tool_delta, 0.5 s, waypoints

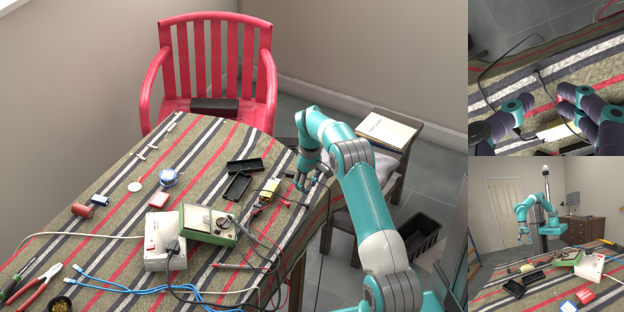R 190 1315 1389, 3 100 2, -76 4 -64, 19, tips 0 -17 122, 10 16 123, -10 16 123. Camera 1430, -1 65 76, 100 1 0

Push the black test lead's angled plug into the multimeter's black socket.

R478482564496498449501t500500500i500500500m500500500
